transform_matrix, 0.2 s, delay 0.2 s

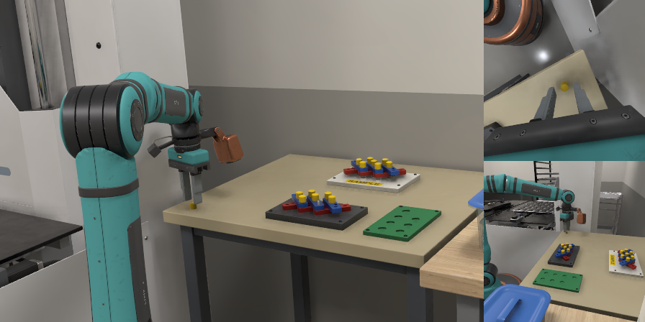R 507 372 30, 0 -1 -100, 5 100 -1, 34. Camera -495 -1001 549, 63 74 -25, 74 -66 -8
matrix: -0.999 0.050 -0.005 0.507 0.050 0.999 -0.005 0.372 0.004 -0.006 -1.000 0.030; gripper: 0.034

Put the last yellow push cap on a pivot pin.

matrix: -0.999 0.048 -0.006 0.508 0.049 0.999 -0.005 0.372 0.006 -0.005 -1.000 0.016
